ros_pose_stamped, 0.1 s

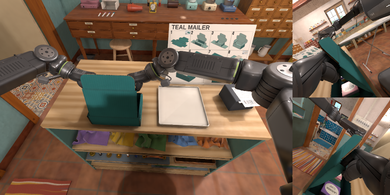R 477 67 973, -23 32 -92, 9 95 31, 0, tips -2 39 99, 18 34 101, 6 43 104, -9 36 47, -18 35 42. L 480 195 974, -26 -30 -92, -3 95 -31, 0, tips -2 -39 100, 17 -32 101, 6 -43 104, -9 -36 47, -18 -35 43. Base. Head 0 50. Camera 131 1 1379, 64 0 -77, 0 -100 0
right_pose: {position: {x: 0.4772, y: 0.0667, z: 0.9730}, orientation: {x: -0.024, y: -0.979, z: -0.160, w: 0.123}}
right_gripper: {position: 0.0000}
right_thumb: {thumb_x: -0.0019, thumb_y: 0.0391, thumb_z: 0.0992}
right_index: {index_x: 0.0175, index_y: 0.0343, index_z: 0.1012}
right_middle: {middle_x: 0.0057, middle_y: 0.0433, middle_z: 0.1043}
right_ring: {ring_x: -0.0086, ring_y: 0.0359, ring_z: 0.0466}
right_little: {little_x: -0.0184, little_y: 0.0353, little_z: 0.0424}
left_pose: {position: {x: 0.4801, y: 0.1951, z: 0.9741}, orientation: {x: -0.004, y: -0.979, z: 0.156, w: 0.130}}
left_gripper: {position: 0.0000}
left_thumb: {thumb_x: -0.0021, thumb_y: -0.0388, thumb_z: 0.0998}
left_index: {index_x: 0.0170, index_y: -0.0320, index_z: 0.1015}
left_middle: {middle_x: 0.0055, middle_y: -0.0429, middle_z: 0.1038}
left_ring: {ring_x: -0.0087, ring_y: -0.0360, ring_z: 0.0469}
left_little: {little_x: -0.0182, little_y: -0.0348, little_z: 0.0426}
base: {forward: 0.0000, left: 0.0000, turn_left: 0.000}
head: {pan: -0.001, tilt: 0.872}

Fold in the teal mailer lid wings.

right_pose: {position: {x: 0.4924, y: 0.0511, z: 0.9609}, orientation: {x: -0.133, y: -0.961, z: -0.219, w: 0.105}}
right_thumb: {thumb_x: 0.0181, thumb_y: 0.0713, thumb_z: 0.0770}
right_index: {index_x: 0.0140, index_y: 0.0206, index_z: 0.0913}
right_middle: {middle_x: 0.0029, middle_y: 0.0227, middle_z: 0.0898}
right_ring: {ring_x: -0.0088, ring_y: 0.0357, ring_z: 0.0468}
right_little: {little_x: -0.0181, little_y: 0.0353, little_z: 0.0424}
left_pose: {position: {x: 0.4973, y: 0.2088, z: 0.9609}, orientation: {x: 0.101, y: -0.965, z: 0.216, w: 0.111}}
left_thumb: {thumb_x: 0.0179, thumb_y: -0.0729, thumb_z: 0.0758}
left_index: {index_x: 0.0110, index_y: -0.0160, index_z: 0.0895}
left_middle: {middle_x: 0.0027, middle_y: -0.0227, middle_z: 0.0897}
left_ring: {ring_x: -0.0088, ring_y: -0.0362, ring_z: 0.0465}
left_little: {little_x: -0.0179, little_y: -0.0348, little_z: 0.0426}
base: {forward: 0.0000, left: -0.0001, turn_left: 0.000}
